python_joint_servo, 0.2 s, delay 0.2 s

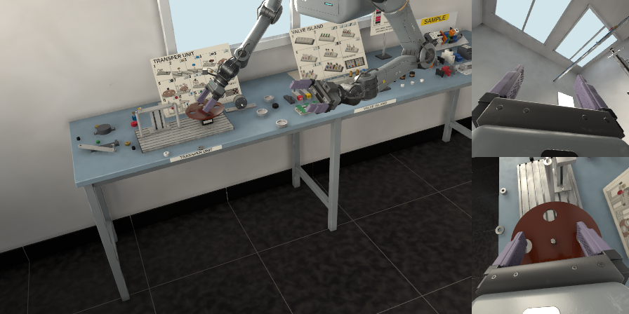R joints -29 41 -12 102 10 -32 -132, 391 -433 939, 68 -20 -71, -27 -96 2, 94. L joints -37 9 6 126 0 17 36, 422 290 1241, 96 -6 28, 18 90 -40, 94. Torso joints 661. Base. Camera 1285 1256 1871, -44 -71 -55, -82 57 -9
right.servo_j([-0.500, 0.724, -0.209, 1.779, 0.181, -0.566, -2.298])
right.gripper.move(0.094)
left.servo_j([-0.651, 0.155, 0.101, 2.204, 0.000, 0.297, 0.624])
left.gripper.move(0.094)
torso.move(0.661)
base.move(0.000, 0.000, 0.000)

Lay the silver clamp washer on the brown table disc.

right.servo_j([-0.266, 0.576, -0.335, 1.771, 0.368, -0.909, -2.458])
right.gripper.move(0.057)
left.servo_j([-0.651, 0.154, 0.100, 2.204, 0.000, 0.296, 0.623])
